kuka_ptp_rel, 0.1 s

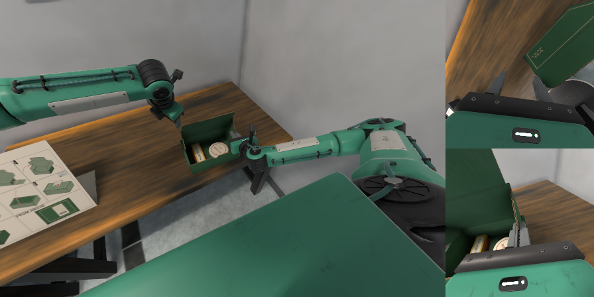R joints 48 62 -88 126 -25 -68 103, 565 -282 910, 95 -4 -30, -5 -100 -3, 2. L joints 100 15 -99 98 76 -79 27, 608 -36 1049, 38 -2 -92, -79 -52 -31, 60. Torso joints 664. Base. Head -24 52. Camera 124 -31 1448, 56 -25 -79, -41 -91 0

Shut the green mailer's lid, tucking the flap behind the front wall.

R: GRIP(0.0)
L: PTP_REL {A1 0.01, A2 -1.74, A3 0.49, A4 -2.43, A5 1.66, A6 -0.45, A7 -5.10}
